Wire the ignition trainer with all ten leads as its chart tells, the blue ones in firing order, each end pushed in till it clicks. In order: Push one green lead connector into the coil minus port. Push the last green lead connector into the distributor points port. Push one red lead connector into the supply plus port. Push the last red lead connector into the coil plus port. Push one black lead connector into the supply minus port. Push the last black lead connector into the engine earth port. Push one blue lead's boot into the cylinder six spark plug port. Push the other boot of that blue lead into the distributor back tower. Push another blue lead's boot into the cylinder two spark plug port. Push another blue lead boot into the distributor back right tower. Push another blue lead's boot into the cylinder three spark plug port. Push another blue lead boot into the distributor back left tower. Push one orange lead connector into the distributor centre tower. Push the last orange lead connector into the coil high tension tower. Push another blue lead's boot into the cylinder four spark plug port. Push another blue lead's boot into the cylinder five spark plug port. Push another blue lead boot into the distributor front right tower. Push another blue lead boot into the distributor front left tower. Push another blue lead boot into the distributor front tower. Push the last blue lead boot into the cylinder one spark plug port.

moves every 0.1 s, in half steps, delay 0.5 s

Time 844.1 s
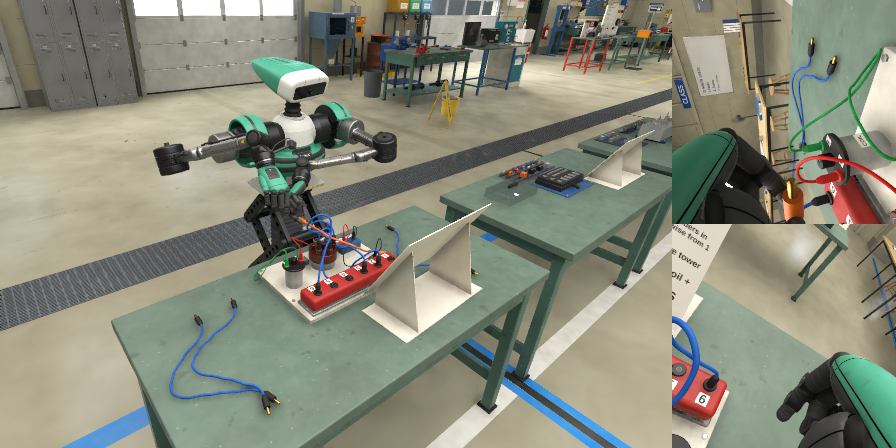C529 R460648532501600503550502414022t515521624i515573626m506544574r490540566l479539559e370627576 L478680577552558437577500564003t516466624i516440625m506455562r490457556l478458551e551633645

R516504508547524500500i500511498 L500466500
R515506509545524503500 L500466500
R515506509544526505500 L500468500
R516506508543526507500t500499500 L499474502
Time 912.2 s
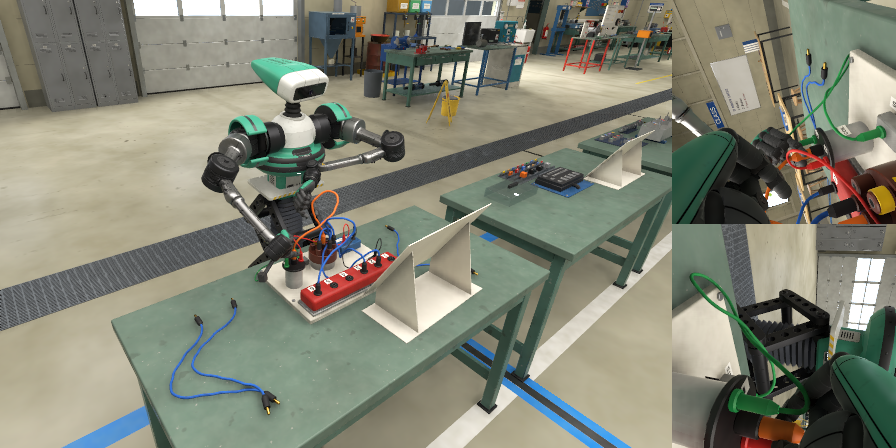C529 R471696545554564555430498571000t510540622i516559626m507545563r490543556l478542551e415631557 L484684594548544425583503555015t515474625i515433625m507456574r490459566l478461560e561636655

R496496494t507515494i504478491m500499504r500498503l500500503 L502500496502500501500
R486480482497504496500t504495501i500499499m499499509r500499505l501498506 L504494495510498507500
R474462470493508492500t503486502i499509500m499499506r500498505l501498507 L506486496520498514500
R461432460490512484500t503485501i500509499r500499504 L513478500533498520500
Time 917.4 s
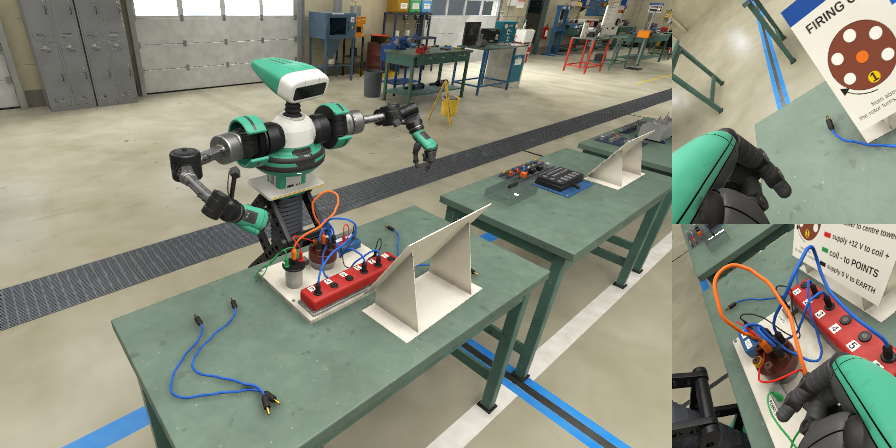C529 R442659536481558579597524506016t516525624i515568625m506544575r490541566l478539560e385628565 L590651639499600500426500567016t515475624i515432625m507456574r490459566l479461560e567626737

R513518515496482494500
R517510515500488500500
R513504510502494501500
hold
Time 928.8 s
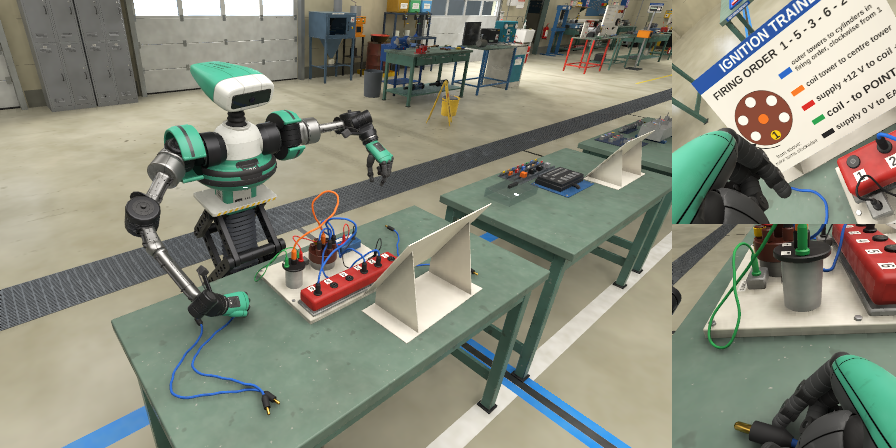C529 R424729516474577559591500541003t516533624i516559625m507544573r490541565l479540558e362653524 L542650600499600500427500568016t515475624i515432625m507456574r490459566l479461560e520626698

hold
Rt502520493i504478491m500500497r500501497l500501498
R496502498
R497492501
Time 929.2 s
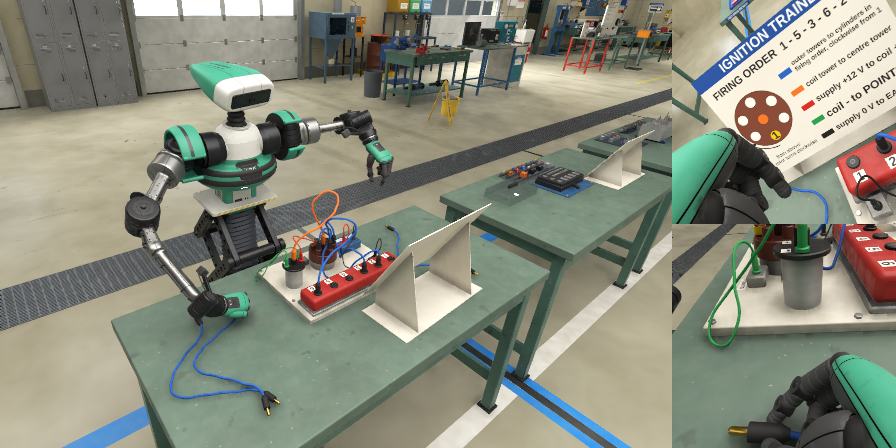C529 R424729516473576559591500541002t517535624i517560626m507544569r490540561l479540555e362653524 L542650599499600500427500568016t515475624i515432625m507456574r490459566l479461560e520626698

R497486501m500501498r499501499l500501498
R500484500t503513495i495484493r499501499
Rt505508498i493490496m500501498
Rt507508498r500501499
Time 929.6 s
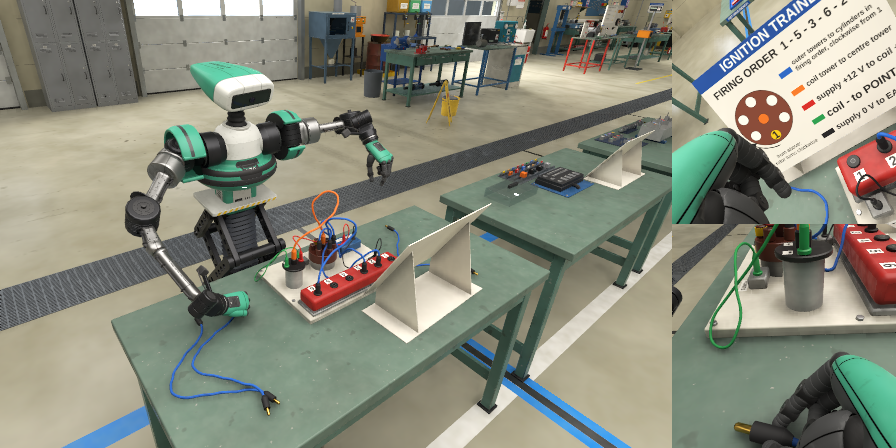C529 R424729516474576559591500541002t518535624i520559626m507544566r491541558l479540553e362653524 L542650600499600500427500568016t515475624i515432625m507456574r490459566l479461560e520626698

Rt506510497i499491497
Ri501492498
hold
Rt500512496i502489496
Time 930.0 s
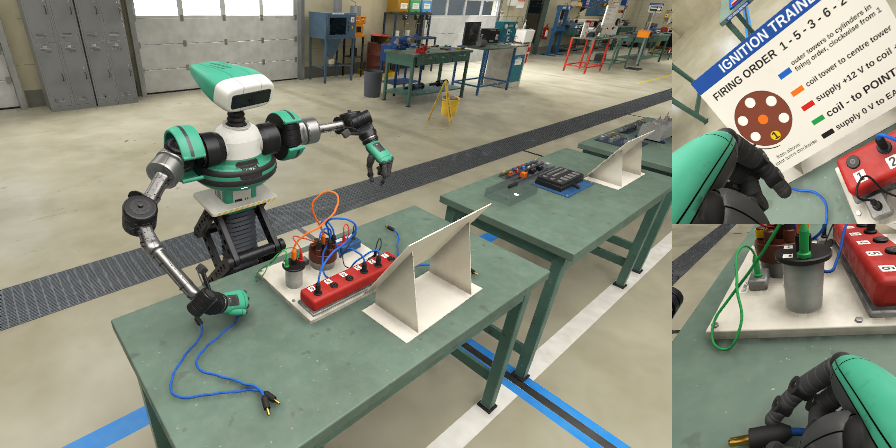C529 R424726516473577558591500541002t514534624i520559626m507545563r490542557l478541551e361652523 L542650599499600500427500568016t515475624i515432625m507456574r490459566l479461560e520626698

Rt500516495i503483494
Ri503483493
Rt500517494i503482493
Rt499517494
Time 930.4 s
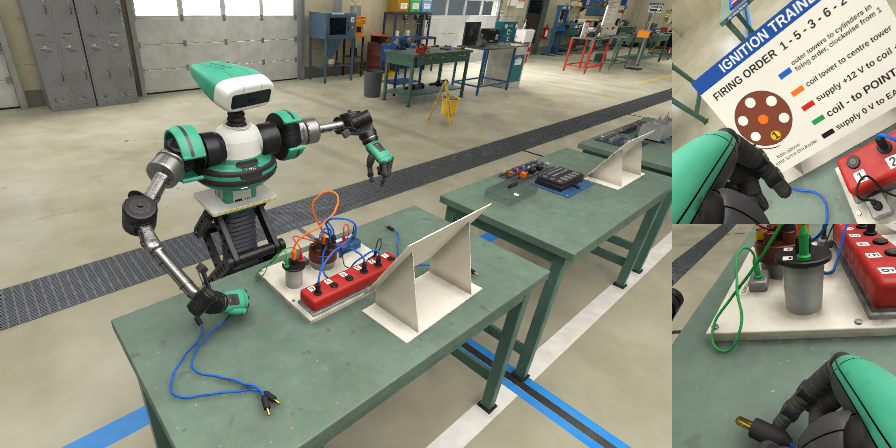C529 R424726516473577559591500541004t519534624i516560626m507545562r490543556l478541551e361652523 L542650599499600500427500568016t515475624i515432625m507456574r490459566l479461560e520626698

hold
hold
hold
R503486499
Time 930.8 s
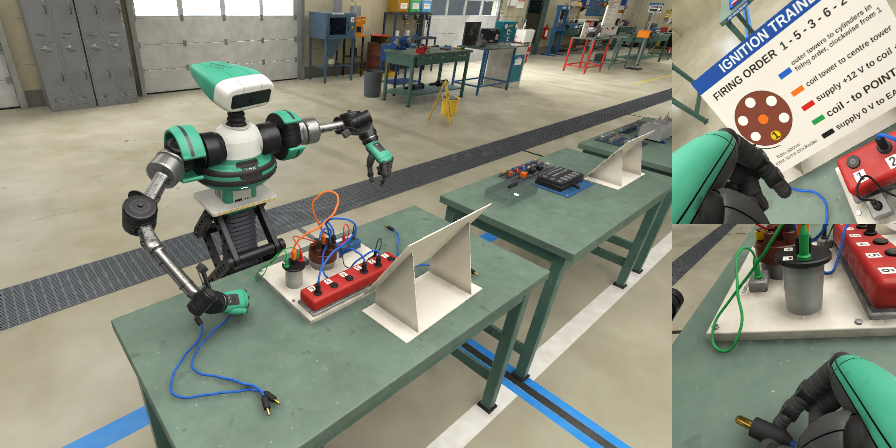C529 R424726516473577559591501541003t519534624i516559626m507545562r490543556l478541551e361652523 L542650599499600500427500568016t515475624i515432625m507456574r490459566l479461560e520626698

R504474497
R504468495
R507466494
R510458494
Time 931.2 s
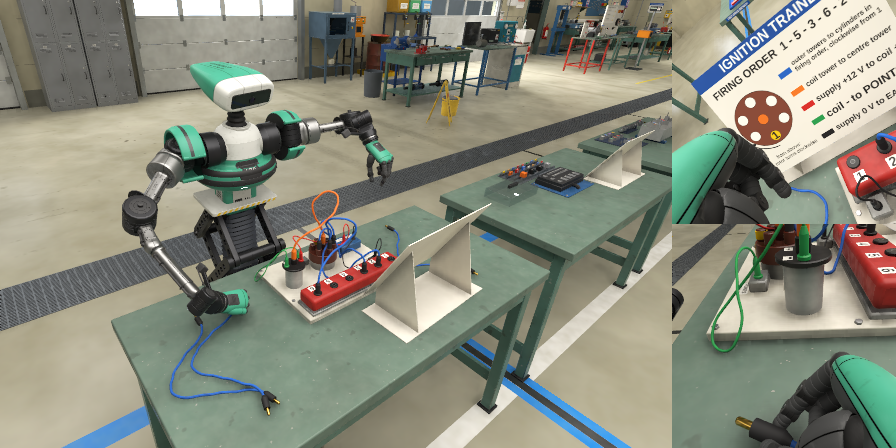C529 R424726516473577559591500541003t518534624i516559626m507545562r490543556l478541551e361652523 L542650599499600500427500568016t515475624i515432625m507456574r490459566l479461560e520626698

R515452492
R518448491e505476494
R519444491501500498500
R532430489494494490500t499517494
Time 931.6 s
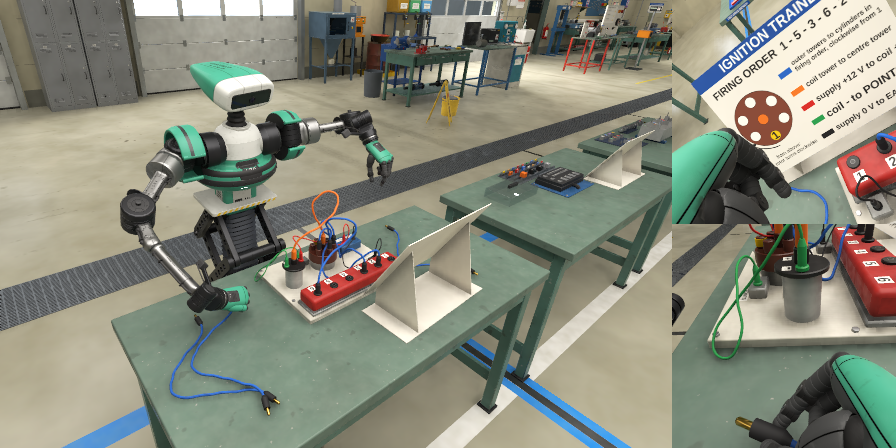C529 R425721516473577558591501541003t518534624i516559626m507545562r490543556l478541551e359650523 L542650599499600500427500568016t515475624i515432625m507456574r490459566l479461560e520626698

R544420487487488481500
R552422489480482473500
R554434494476480467500
R551448500475478464500e506478496
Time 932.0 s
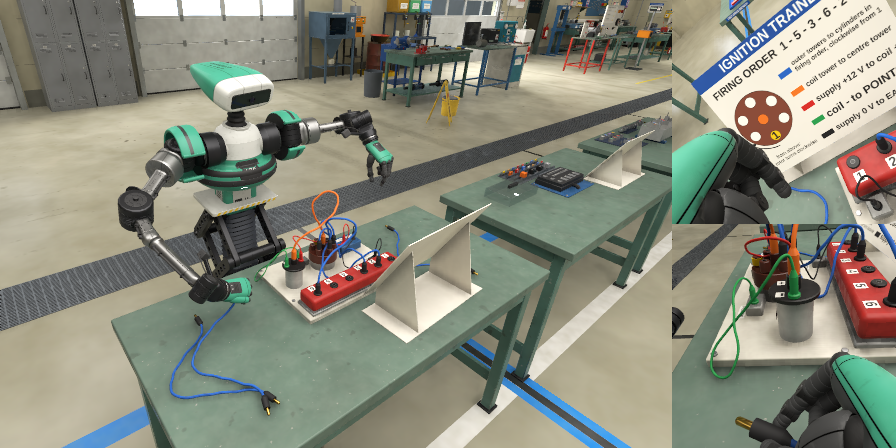C529 R428711514474577558591500541003t518534624i516559626m507545562r490543556l478541551e360645522 L542650599499600500427500568016t515475624i515432625m507456574r490459566l479461560e520626698

R547458502473476463500t499519493i503480492
R544468505471476462500t500522491i504477490
R542476509472478460500t499517494i503482493
R540482514474478461500
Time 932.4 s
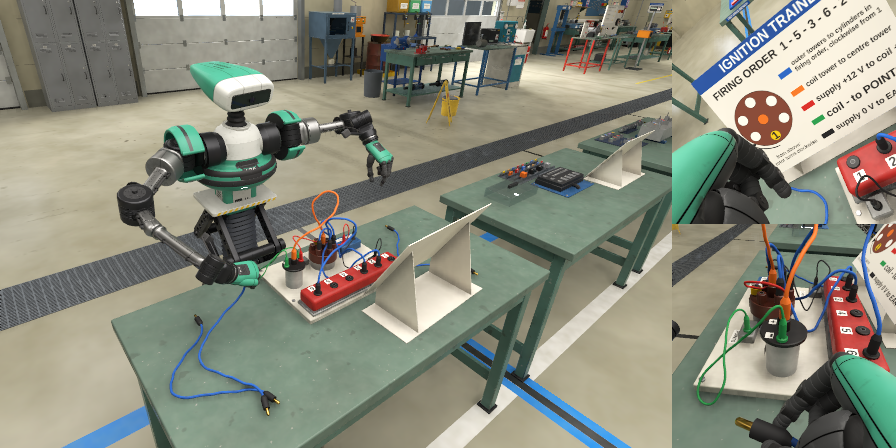C529 R438696511481586547586491550003t517534624i516559626m507545562r490543556l478541551e362641521 L542650599499600500427500568016t515475624i515432625m507456574r490459566l479461560e520626698

R539488516474476461500
R538492518472476460500
R538496518472478460500t501519493i504480492e493502501
R536498522474478461500t500517494i503482493
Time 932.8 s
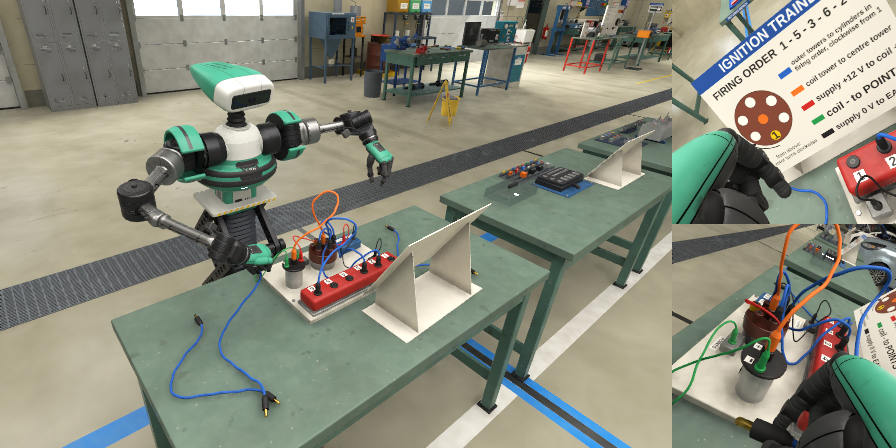C529 R449688510501596527572481567003t517534624i517559626m507545562r490543556l478541551e362638520 L542650599499600500427500568016t515475624i515432625m507456574r490459566l479461560e520626698

R536500522474476461500
R537506524471476462500
R540506528471478462500
R541508530474478461500
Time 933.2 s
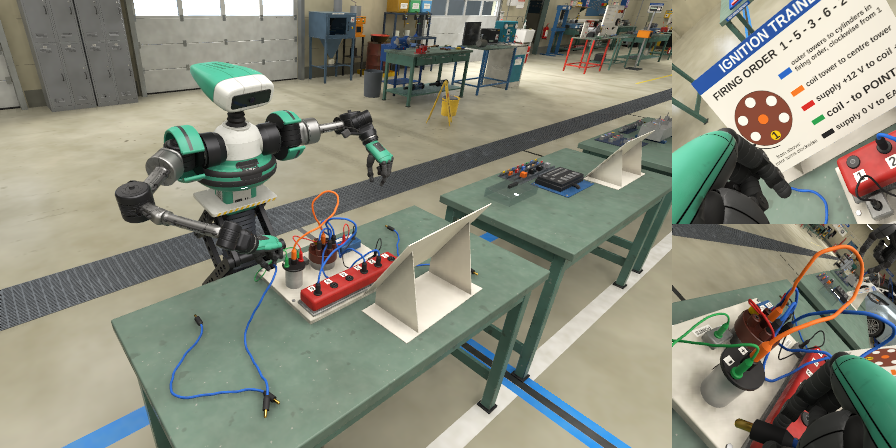C529 R459686513526596509553478582003t516534624i516559626m507545562r490543556l478541551e361640521 L542650599499600500427500568016t515475624i515432625m507456574r490459566l479461560e520626698

R546510533474476461500
R555512537475478464500e523522502
R567514545479482470500
R581518549488490483500t501519493i504480492
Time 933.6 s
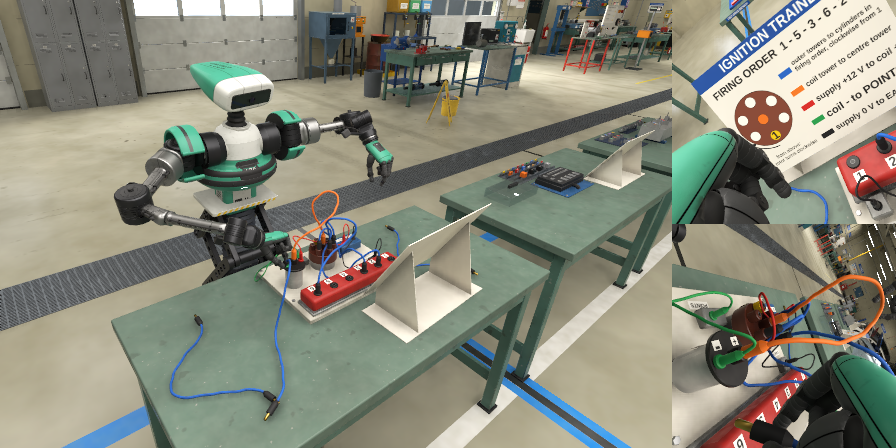C529 R468686517551586497531485594003t516534624i516559626m507545562r490543556l478541551e360643521 L542650599499600500427500568016t515475624i515432625m507456574r490459566l479461560e520626698

R592522550t501523491i504477490
R599524544t502526489i505474488e592512510
R601524534t502530487i503470485e598508517
R592522521t504533484i504467482e592508521
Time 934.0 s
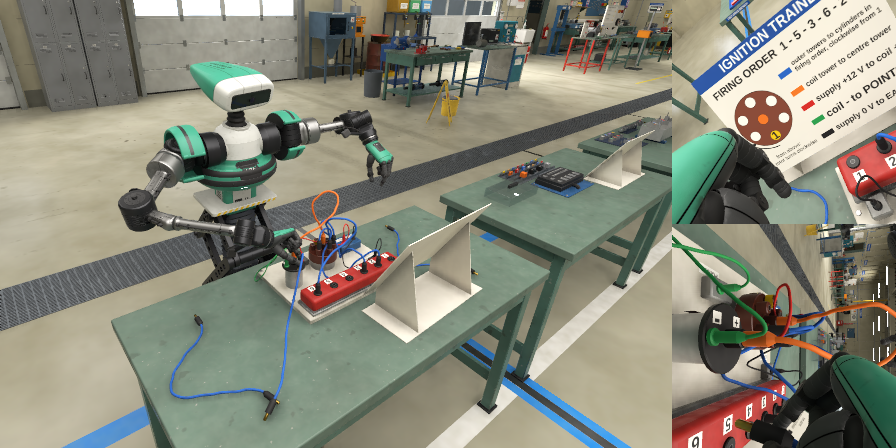C529 R480688525573568493513497599003t516534624i516559626m507545562r490543556l478541551e365649522 L542650599500600500427500568016t515475624i515432625m507456574r490459566l479461560e520626698

R577522510t504536482i507465480e581510525
R556518498498502499500e560506524
R538512494i508464480
R518506495
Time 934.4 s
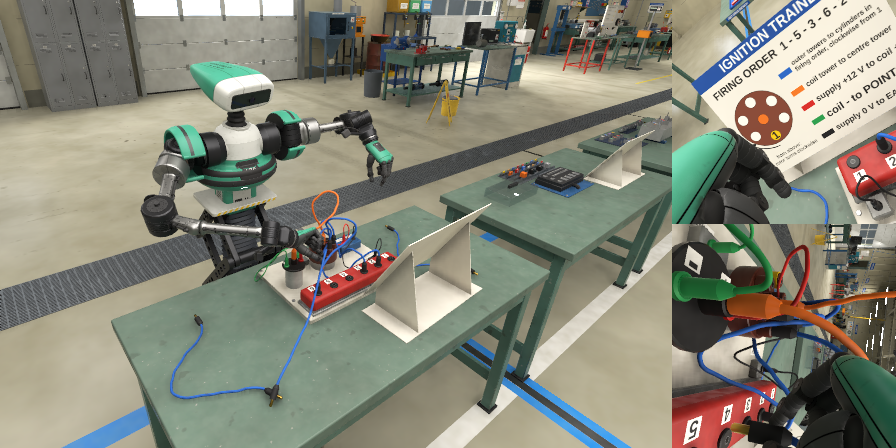C529 R500693535576564493509499600003t516534624i517559626m507545562r490543556l478541551e385652524 L542650599500600500427500568016t515475624i515432625m507456574r490459566l479461560e520626698

Rt503533484i507466482
Rt502530487i506469485
Rt502527489i505472487
Rt501524491i504475490r500501499
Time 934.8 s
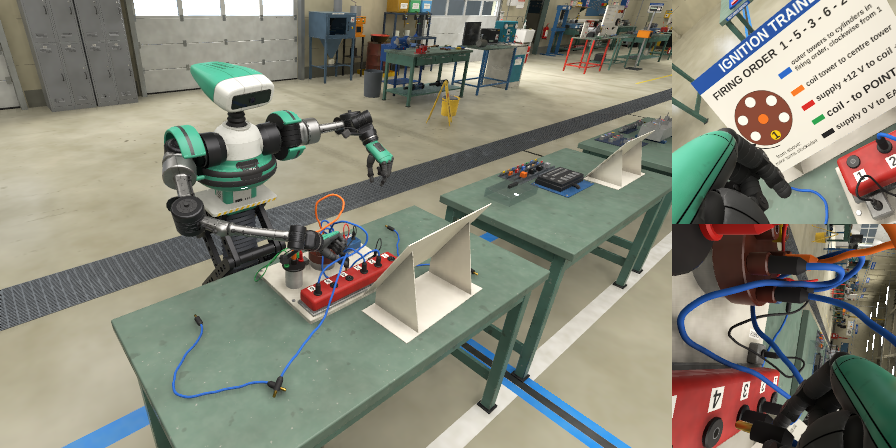C529 R515697536576564493510499600002t516535624i516559625m507545562r490543556l478541551e398654529 L542650599500600500427500568016t515475624i515432625m507456574r490459566l479461560e520626698

Rt501520493i504479492l500501500
hold
Ri499478491
Rt502519493i494482492
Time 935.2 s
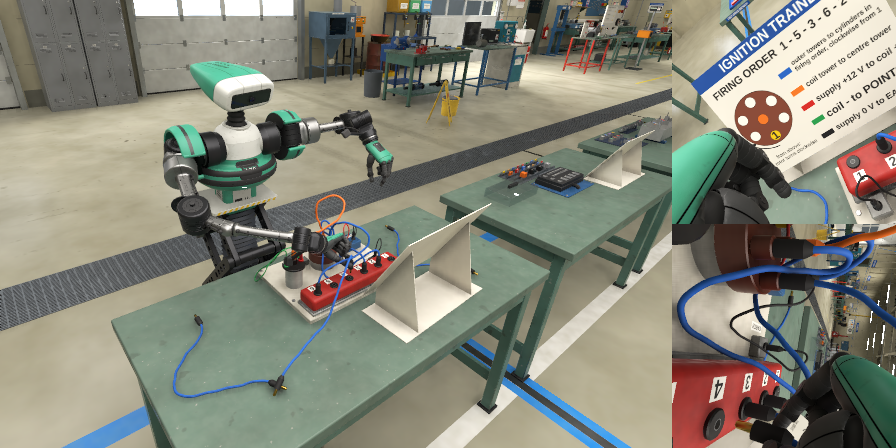C529 R517698536576564493510499599002t516535624i516559626m507545562r490543556l478541551e399654530 L542650599499600500427500568016t515475624i515432625m507456574r490459566l479461560e520626698

Rt504520493i492482492
Rt506523492i494479490
Rt507527489i501471486
Rt505521493i504478491
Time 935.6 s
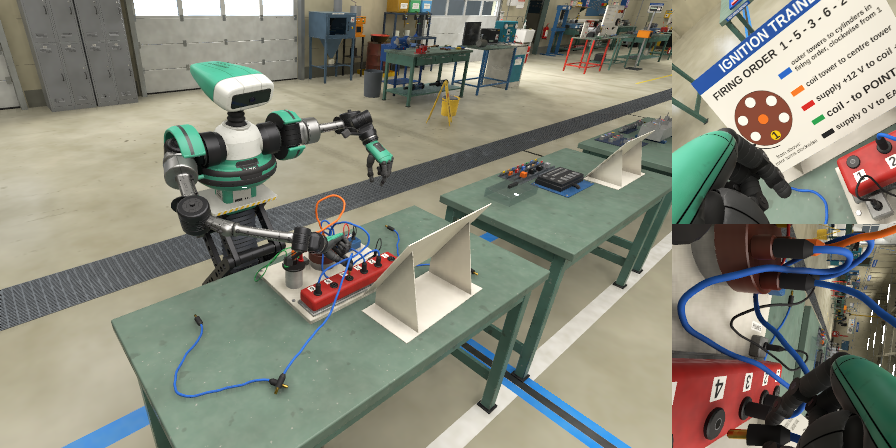C529 R517698536576564492510500599001t514535624i526557626m507545562r490543555l478542550e399654530 L542650599499600500427500568016t515475624i515432625m507456574r490459566l479461560e520626698

Rt504520493i504480492
hold
hold
hold
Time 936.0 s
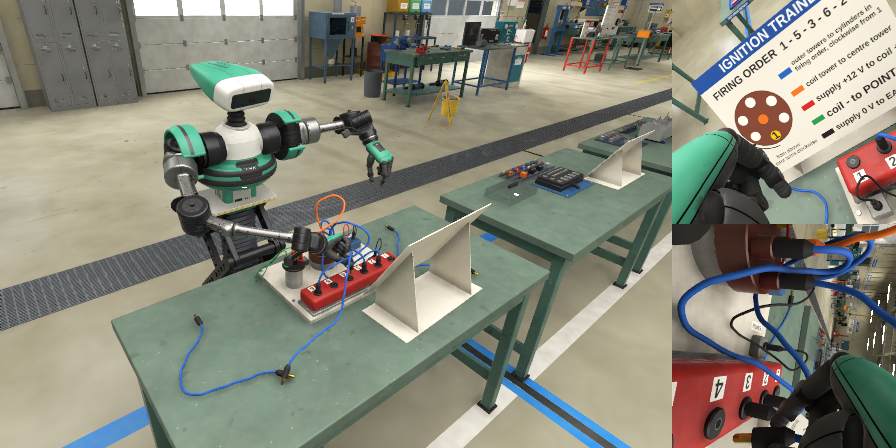C529 R517698536576564492510500599003t513534624i516558626m507545562r490543555l478542550e399654530 L542650599499600500427500568016t515475624i515432625m507456574r490459566l479461560e520626698

hold
hold
hold
hold
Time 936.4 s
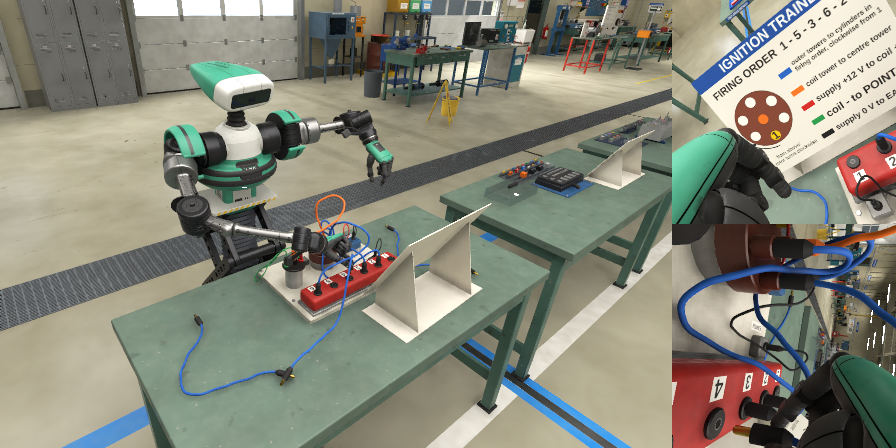C529 R517698536576564492510500599003t514534625i519558626m507545562r490543555l478542550e399654530 L542650599499600500427500568016t515475624i515432625m507456574r490459566l479461560e520626698

hold
hold
hold
hold
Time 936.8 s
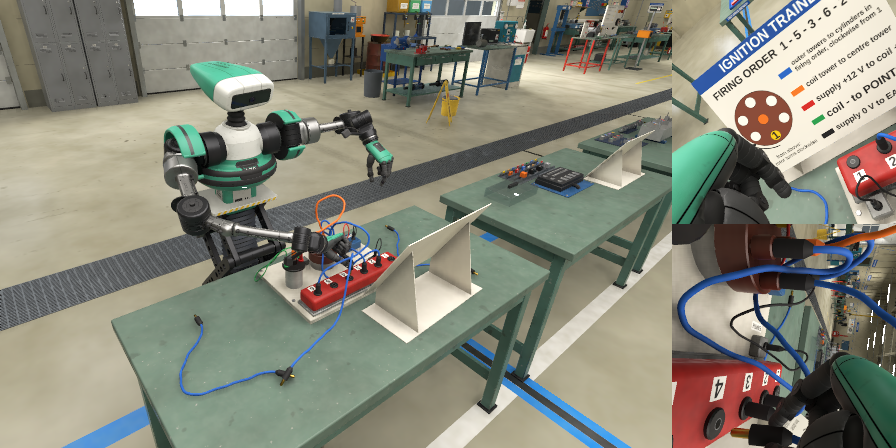C529 R517698536576564492510500599003t514534625i520558626m507545562r490543555l478542550e399654530 L542650599499600500427500568016t515475624i515432625m507456574r490459566l479461560e520626698

hold
hold
hold
hold
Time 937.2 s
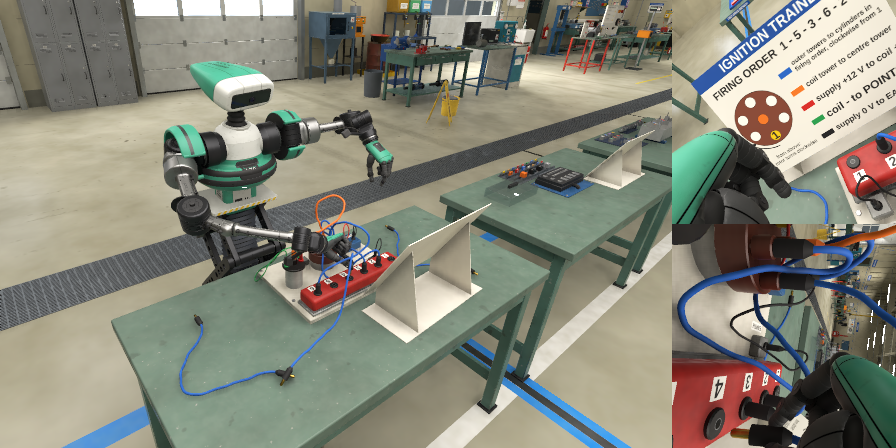C529 R517698536576564492510500599003t514534625i520558626m507545562r490543555l478542550e399654530 L542650599499600500427500568016t515475624i515432625m507456574r490459566l479461560e520626698

hold
hold
hold
hold
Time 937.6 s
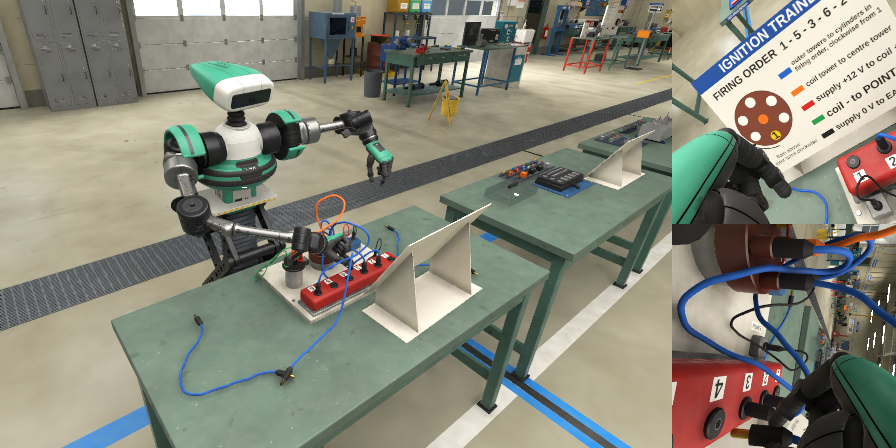C529 R517698536576564492510500599003t514534625i520558626m507545562r490543555l478542550e399654530 L542650599499600500427500568016t515475624i515432625m507456574r490459566l479461560e520626698

hold
hold
hold
hold
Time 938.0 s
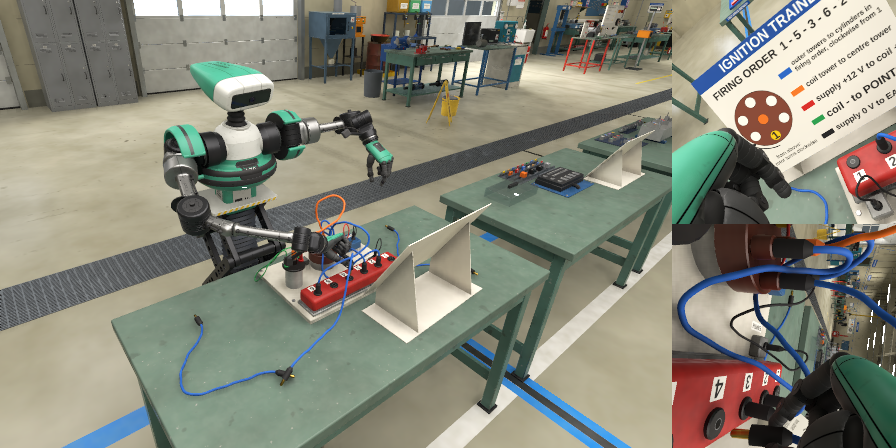C529 R517698536576564492510500599003t514534625i520558626m507545562r490543555l478542550e399654530 L542650599499600500427500568016t515475624i515432625m507456574r490459566l479461560e520626698

hold
hold
hold
hold
